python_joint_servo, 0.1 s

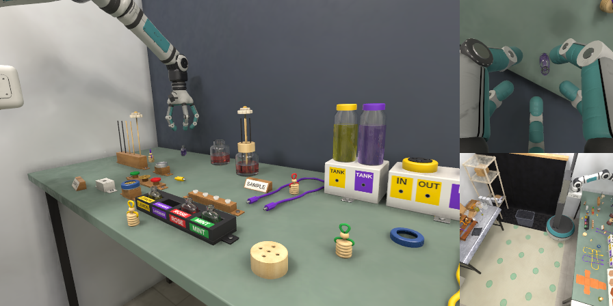R joints -11 58 65 1 57 -59, 732 138 134, -2 -1 -100, 35 94 -1, 60, tips 0 -38 147, 36 -12 147, 22 31 147, -22 31 147, -36 -12 147. Torso joints 764. Base. Camera 50 -743 249, 72 66 -21, 66 -75 -5
arm.servo_j([-0.187, 1.018, 1.142, 0.009, 0.988, -1.032])
arm.gripper.move(0.060)
arm.move_thumb(0.000, -0.038, 0.147)
arm.move_index(0.036, -0.012, 0.147)
arm.move_middle(0.022, 0.031, 0.147)
arm.move_ring(-0.022, 0.031, 0.147)
arm.move_little(-0.036, -0.012, 0.147)
torso.move(0.764)
base.move(0.000, 0.000, 0.000)

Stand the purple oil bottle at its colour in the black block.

arm.servo_j([-0.204, 1.106, 1.026, 0.009, 1.000, -1.032])
